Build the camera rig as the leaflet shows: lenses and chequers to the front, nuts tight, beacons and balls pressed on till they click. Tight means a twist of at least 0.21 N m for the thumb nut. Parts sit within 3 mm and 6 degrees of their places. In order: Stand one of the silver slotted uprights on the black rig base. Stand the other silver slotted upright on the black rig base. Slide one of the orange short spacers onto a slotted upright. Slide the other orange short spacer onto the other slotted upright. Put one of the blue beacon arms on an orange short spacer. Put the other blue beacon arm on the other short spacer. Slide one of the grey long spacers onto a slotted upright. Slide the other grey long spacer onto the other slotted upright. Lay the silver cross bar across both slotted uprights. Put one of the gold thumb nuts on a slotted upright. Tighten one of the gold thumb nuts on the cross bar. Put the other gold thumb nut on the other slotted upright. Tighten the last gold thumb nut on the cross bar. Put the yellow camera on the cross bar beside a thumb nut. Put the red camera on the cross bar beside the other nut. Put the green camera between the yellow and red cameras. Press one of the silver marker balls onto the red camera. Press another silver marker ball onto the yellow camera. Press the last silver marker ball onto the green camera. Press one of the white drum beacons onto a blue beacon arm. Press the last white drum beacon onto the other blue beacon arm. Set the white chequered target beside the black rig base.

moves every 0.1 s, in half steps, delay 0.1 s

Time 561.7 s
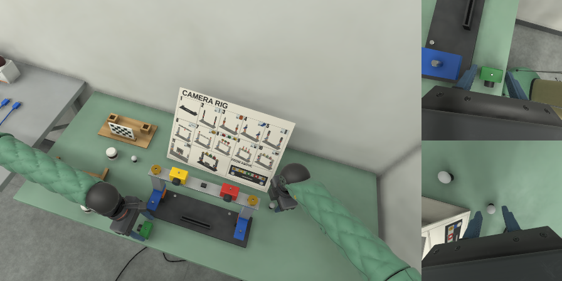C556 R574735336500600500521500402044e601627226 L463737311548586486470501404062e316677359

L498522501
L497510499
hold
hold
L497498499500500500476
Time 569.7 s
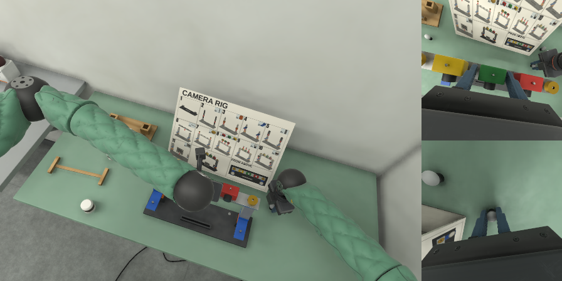C556 R574743336500600500522500402020e600630228 L507687332514586548596500472062e388644368

R488448495 L496458499499502498500e515472500
R481426493e504480480 L490446503e509466501
R470406493e502476474 L475442514498508501500
R462400493e502474479 L460454527495514504482
R458398492 L439474545491520505500
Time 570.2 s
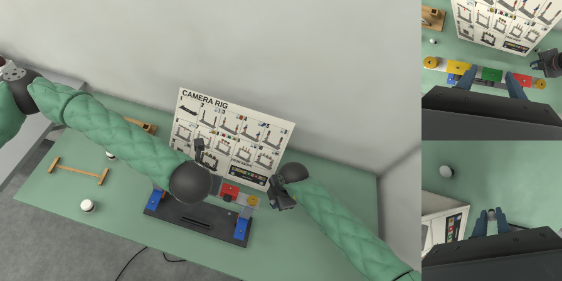C556 R571729335500600501522501402020e601625223 L505677333516587547595499469062e385637369

R458392492 L423492556487526504500
R457390490 L411502564485528507500
R457396489e501478483 L412510561486530509500e396506510
R455398489e498476488 L413518563488530508500e398508503
R448400489e500476487 L412530561488530508500e405510498
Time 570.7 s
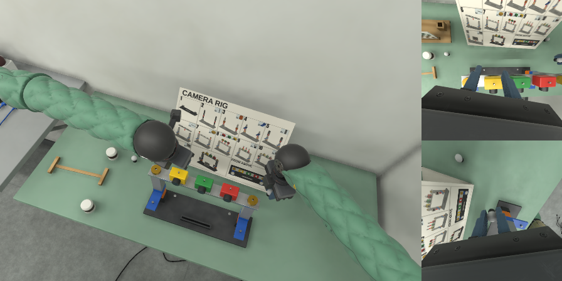C556 R561704333500600501522501402020e601619218 L489674346520591535587500451044e356638374

R439406486e500480492 L416544558488532510500
R429414482e499480496 L421554554488532510500
R419428482 L429566548488530510500
R410438482 L434578544489530512500
R410452480 L440586542492530513500
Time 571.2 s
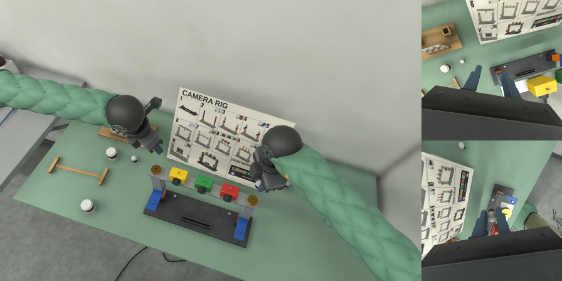C556 R545679328500600501521500402020e601612218 L466687362520596517568499426044e329643372

R419472482 L444592536492530513500
R436492484 L446594536492530513500e487528492
R455506491 L446596534492532513500e489524493
R477512495 L446594536494532514500e496522495
R491512497 L446598534496530514500e503526495
